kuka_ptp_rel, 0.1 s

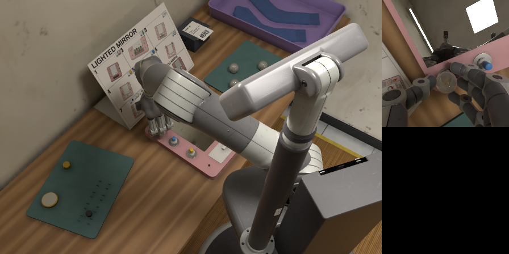R joints -68 48 -48 106 32 57 154, 517 281 64, 0 0 -100, -99 -13 0, 35, tips 0 -28 175, 30 17 176, 0 31 179, -30 16 176. Torso joints 734. Base. Camera -357 430 1270, 55 -18 -81, -31 -95 0

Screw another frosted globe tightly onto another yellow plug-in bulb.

PTP_REL {A1 -0.03, A2 0.13, A3 -0.20, A4 -0.09, A5 0.05, A6 0.44, A7 0.87}
GRIP(19.8)
